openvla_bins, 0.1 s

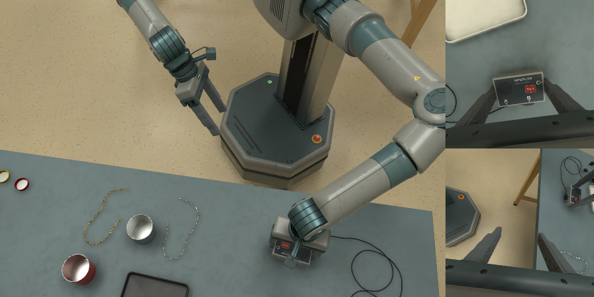R -12 -81 1106, 46 64 61, -19 75 -64, 82. L 188 268 1061, 3 47 88, -96 -24 16, 100. Camera 1089, -2 -47 -88

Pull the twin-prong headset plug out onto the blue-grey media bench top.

130 131 128 127 132 129 163 128 127 127 128 129 130 178
